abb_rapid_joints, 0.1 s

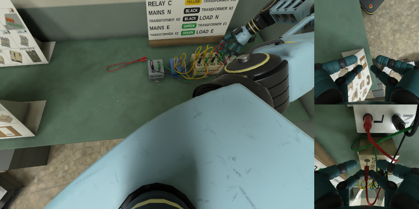R joints 42 104 -86 61 155 -70 149, 266 -648 104, 31 40 -86, -82 57 -3, 32, tips 19 -24 109, 19 24 109, -19 11 129, -19 -11 130. L joints 97 64 -74 98 96 -112 -12, 460 328 326, 0 0 -100, -67 74 0, 32, tips 19 24 109, 19 -24 109, -19 -17 131, -19 17 131. Torso joints 769. Base. Head -40 68. Camera 97 -39 594, 29 -24 -93, -64 -76 0
T_ROB_R: MoveAbsJ [42.4,103.7,-86.2,61.3,154.7,-70.4,149.2], vmax, fine, tool0;
T_ROB_R: g_MoveTo 32.5;
T_ROB_R: Set_thumb [18.6,-24.3,108.9];
T_ROB_R: Set_index [18.6,24.3,109.3];
T_ROB_R: Set_middle [-18.6,11.0,129.2];
T_ROB_R: Set_ring [-18.6,-11.5,130.1];
T_ROB_L: MoveAbsJ [96.9,64.0,-74.1,97.8,96.5,-111.6,-12.4], vmax, fine, tool0;
T_ROB_L: g_MoveTo 32.0;
T_ROB_L: Set_thumb [18.6,23.9,109.4];
T_ROB_L: Set_index [18.6,-24.2,109.2];
T_ROB_L: Set_middle [-18.6,-16.8,131.4];
T_ROB_L: Set_ring [-18.6,16.6,130.9];
Set_torso [768.9];
Set_base [0.0,0.0,0.0];
Set_head [-40.1,67.6];

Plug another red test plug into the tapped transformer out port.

T_ROB_R: MoveAbsJ [42.4,104.3,-85.7,61.8,154.2,-70.7,149.7], vmax, fine, tool0;
T_ROB_R: Set_index [18.6,24.5,109.4];
T_ROB_R: Set_middle [-18.6,-4.8,121.8];
T_ROB_R: Set_ring [-18.6,5.5,122.2];
T_ROB_L: MoveAbsJ [96.9,64.1,-74.1,97.9,96.5,-111.5,-12.4], vmax, fine, tool0;
T_ROB_L: g_MoveTo 31.9;
T_ROB_L: Set_thumb [18.6,24.0,109.5];
T_ROB_L: Set_index [18.6,-24.4,109.3];
T_ROB_L: Set_middle [-18.6,-16.2,130.9];
T_ROB_L: Set_ring [-18.6,16.0,130.5];
